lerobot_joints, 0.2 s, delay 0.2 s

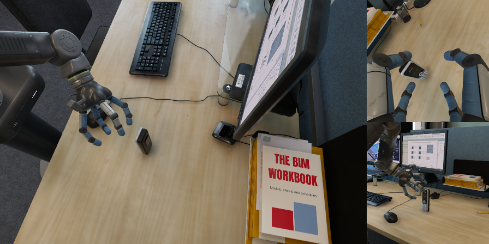R joints 42 39 73 126 79 -77 108, 520 8 163, 58 -52 -62, -66 15 -74, 90, tips 0 -53 147, 53 0 147, 0 53 147, -53 0 147. Camera 756 -160 739, -7 40 -92, 97 24 3
{"j1.pos": 42.0, "j2.pos": 39.4, "j3.pos": 73.3, "j4.pos": 125.7, "j5.pos": 79.3, "j6.pos": -77.0, "j7.pos": 107.8, "grip.pos": 60, "thumb_x.pos": 0.0, "thumb_y.pos": -53.2, "thumb_z.pos": 146.7, "index_x.pos": 52.9, "index_y.pos": 0.0, "index_z.pos": 146.8, "middle_x.pos": 0.0, "middle_y.pos": 52.9, "middle_z.pos": 146.8, "ring_x.pos": -52.9, "ring_y.pos": 0.0, "ring_z.pos": 146.8}

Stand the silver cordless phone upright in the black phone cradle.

{"j1.pos": 37.8, "j2.pos": 40.1, "j3.pos": 65.0, "j4.pos": 134.1, "j5.pos": 59.8, "j6.pos": -76.5, "j7.pos": 108.2, "grip.pos": 60, "thumb_x.pos": 0.0, "thumb_y.pos": -53.0, "thumb_z.pos": 146.7, "index_x.pos": 53.3, "index_y.pos": 0.0, "index_z.pos": 146.8, "middle_x.pos": 0.0, "middle_y.pos": 53.3, "middle_z.pos": 146.8, "ring_x.pos": -53.3, "ring_y.pos": 0.0, "ring_z.pos": 146.8}
